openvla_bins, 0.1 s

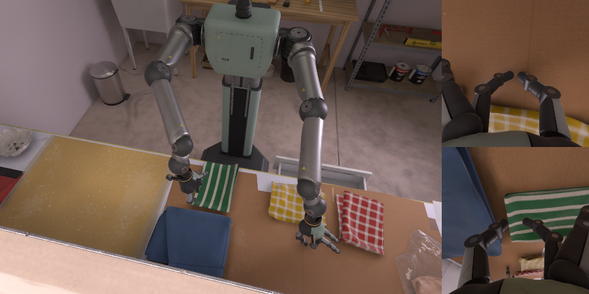R -106 202 1163, 19 60 78, 21 -80 57, 24, tips 0 -21 144, 23 102 129, 0 20 146, -23 103 129. L 352 385 1099, 12 77 62, -96 -7 26, 5, tips 0 13 145, 23 -103 129, 0 -10 146, -23 -103 129. Base. Camera 1979, 1 -61 -79

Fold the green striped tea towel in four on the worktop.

128 128 128 128 128 128 50 128 128 128 128 128 128 128 128 128 128 128 128 128 127 126 128 128 128 37 128 129 128 128 128 128 128 128 128 128 128 128 128 128 128
